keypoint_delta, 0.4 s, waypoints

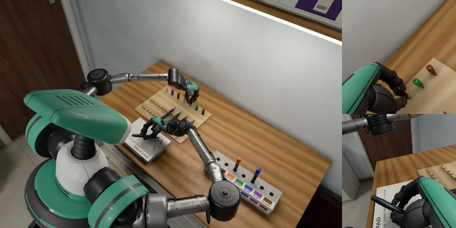R -103 903 669, -69 69 -23, -36 -5 93, 8, tips 16 34 124, 24 57 125, 6 56 125, -10 42 56, -22 41 51. L 115 915 904, 0 100 0, -81 0 -58, 8, tips 15 -35 124, 24 -59 125, 6 -58 125, -10 -40 62, -21 -39 56. Base. Camera 970, 1 75 66, 100 -2 0

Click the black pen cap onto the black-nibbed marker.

R511455477533533529537531513t500514496i498492497m500495498r500500500l500500500 L501477498506499506492499496t500492497i499504499m500503499r500499496l500499497 B500500500
